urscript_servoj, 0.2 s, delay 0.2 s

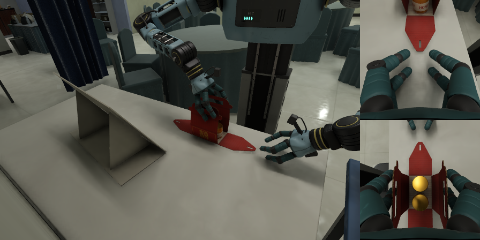R joints 46 62 -77 131 71 -50 66, 327 -71 903, 4 57 -82, 100 -6 0, 85, tips 18 -50 131, 19 51 131, -19 52 131, -19 -52 131. L joints 19 60 -59 102 112 -46 0, 341 128 811, -5 -79 -62, -100 6 0, 31, tips 18 23 131, 19 -24 131, -19 -23 131, -19 24 131. Torso joints 751. Base. Camera 889 169 1277, -67 -48 -56, -54 84 -7
servoj([0.7980, 1.0901, -1.3475, 2.2832, 1.2340, -0.8719, 1.1513]) # right
rq_move(61) # right
set_thumb([0.018, -0.050, 0.131]) # right
set_index([0.019, 0.051, 0.131]) # right
set_middle([-0.019, 0.052, 0.131]) # right
set_ring([-0.019, -0.052, 0.131]) # right
servoj([0.3338, 1.0470, -1.0357, 1.7737, 1.9470, -0.7961, -0.0005]) # left
rq_move(184) # left
set_thumb([0.018, 0.023, 0.131]) # left
set_index([0.019, -0.024, 0.131]) # left
set_middle([-0.019, -0.023, 0.131]) # left
set_ring([-0.019, 0.024, 0.131]) # left
set_torso([0.751])
set_base([0.000, 0.000, 0.0000])

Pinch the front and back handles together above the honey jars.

servoj([0.7968, 1.0905, -1.3462, 2.2867, 1.2269, -0.8719, 1.1656]) # right
rq_move(142) # right
set_thumb([0.018, -0.030, 0.131]) # right
set_index([0.019, 0.034, 0.131]) # right
set_middle([-0.019, 0.035, 0.131]) # right
set_ring([-0.019, -0.035, 0.131]) # right
servoj([0.3402, 1.0421, -1.0351, 1.7662, 1.9483, -0.8101, -0.0046]) # left
rq_move(219) # left
set_thumb([0.018, 0.015, 0.131]) # left
set_index([0.019, -0.016, 0.131]) # left
set_middle([-0.019, -0.014, 0.131]) # left
set_ring([-0.019, 0.014, 0.131]) # left
set_base([0.000, 0.000, 0.0002])
